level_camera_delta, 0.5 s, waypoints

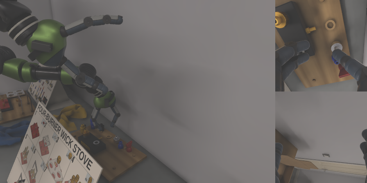R -61 92 423, 97 24 10, 24 -97 3, 126, tips 0 -75 146, 12 74 147, -12 74 147. L -136 464 767, -1 100 -4, 94 3 35, 38, tips 0 28 145, 12 -27 146, -12 -27 146. Base. Camera 562, 0 37 93, 100 0 0

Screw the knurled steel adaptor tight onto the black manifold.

R500500500t500500500i500500500m500500500 L544516495506525489499t500500500i500500500m500499500 B500500500
